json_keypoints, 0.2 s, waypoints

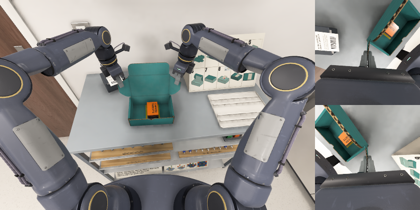R 548 -95 1031, -1 15 -99, 88 -46 -8, 2. L 531 171 1030, 0 -15 -99, -84 -54 8, 2. Base. Head 0 52. Camera 49 0 1493, 61 0 -79, 0 -100 0
{"right": {"points": [549.4, -113.2, 1149.5, 538.4, -90.1, 1031.8, 557.7, -100.1, 1030.0]}, "left": {"points": [530.7, 189.8, 1149.0, 521.8, 165.4, 1031.4, 540.0, 177.2, 1029.5]}, "base": [0.0, 0.0, 0.000], "head": [-0.001, 0.908]}

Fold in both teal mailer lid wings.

{"right": {"points": [540.4, -106.8, 1151.2, 533.8, -84.8, 1033.0, 549.7, -96.8, 1031.6]}, "left": {"points": [522.9, 183.4, 1149.7, 517.4, 160.4, 1031.6, 532.1, 173.9, 1030.0]}, "base": [-0.1, 0.0, 0.000], "head": [-0.003, 0.908]}
